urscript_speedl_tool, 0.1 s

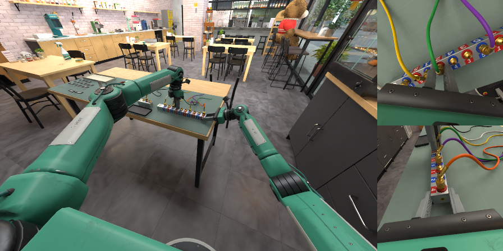R 101 454 624, -85 38 35, 38 0 92, 35. L -75 425 703, -1 100 0, 50 0 -87, 15. Camera 474, 0 64 77, 100 0 0

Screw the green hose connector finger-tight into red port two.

speedl(in_tool([-0.001, 0.000, -0.004, 0.00, 0.00, 0.00]), a=5) # right
rq_move(198) # right
speedl(in_tool([0.003, 0.002, 0.000, 0.00, 0.00, 0.06]), a=5) # left
rq_move(223) # left
